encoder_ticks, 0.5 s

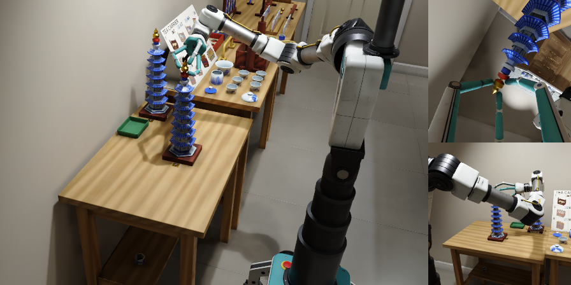R joints 40 47 -15 84 136 -92 -158, 552 -187 361, -11 99 -9, -99 -11 -1, 30, tips 0 -24 199, 19 10 199, -18 9 199. Torso joints 358. Base. Camera 152 1132 979, 18 -81 -55, -97 -25 6
2498,2583,1883,3009,3592,999,253,30,0,-24,199,19,10,199,-18,9,199,358,0,0,2048

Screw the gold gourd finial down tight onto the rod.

2678,2639,1794,3071,3440,917,382,36,0,-25,199,22,12,199,-21,11,199,358,0,0,2048
